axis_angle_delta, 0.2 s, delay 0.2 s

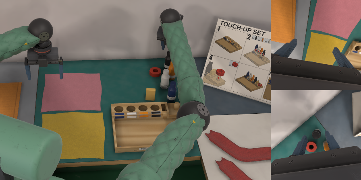R 1068 -583 939, 31 -15 -94, -43 -90 0, 54. L 799 -38 1017, 0 0 -100, 0 -100 0, 110. Base. Camera -585 -182 2127, 75 -11 -65, -11 -99 5

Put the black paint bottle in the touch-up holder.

right position: 0.1 0.1 -3.2
left position: 0.1 0.0 -0.1; rotation: -0.84 0.55 -0.01 0.1
base: 0.0 0.0 0.0
